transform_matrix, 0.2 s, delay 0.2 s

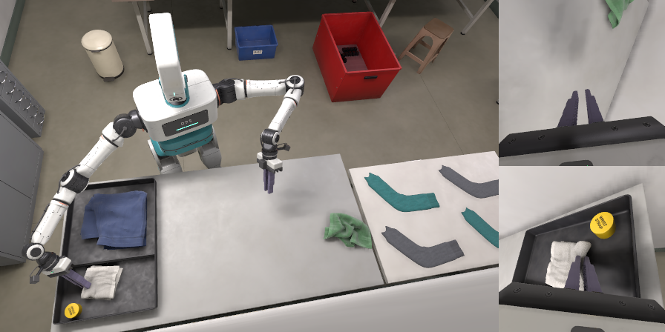R 534 -639 33, 60 32 -73, -30 -76 -58, 8. L 518 232 181, 54 -20 -82, 84 14 52, 18. Base. Camera 905 -150 1429, -38 25 -89, 44 89 7
right matrix: 0.739 -0.297 0.604 0.534 -0.565 -0.761 0.317 -0.639 0.366 -0.576 -0.731 0.033; gripper: 0.008
left matrix: -0.010 0.844 0.537 0.518 0.969 0.140 -0.201 0.232 -0.245 0.518 -0.819 0.181; gripper: 0.018
base: 0.000 0.000 0.000

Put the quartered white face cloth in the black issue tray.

right matrix: 0.738 -0.290 0.609 0.531 -0.555 -0.774 0.304 -0.646 0.383 -0.563 -0.732 0.033; gripper: 0.005
left matrix: -0.010 0.844 0.537 0.518 0.969 0.140 -0.202 0.232 -0.246 0.518 -0.819 0.181
